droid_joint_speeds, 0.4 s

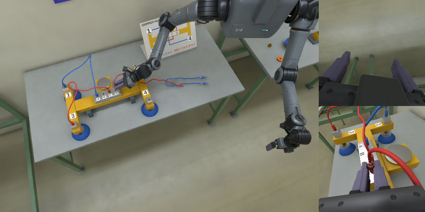R joints -40 30 26 103 34 -51 -131, 226 -746 194, 19 -85 -49, -98 -22 0, 14. L joints 35 -4 -7 64 4 -99 3, 618 177 179, 0 0 -100, 0 -100 0, 94. Torso joints 576. Base. Camera 911 -497 1335, -43 1 -90, 1 100 1

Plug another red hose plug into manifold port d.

[0.05, 0.01, -0.02, -0.09, -0.03, 0.03, 0.03, 1.00, 0.00, 0.00, 0.00, 0.00, 0.00, 0.00, 0.00, 0.00, 0.000, 0.000, 0.000, 0.000]
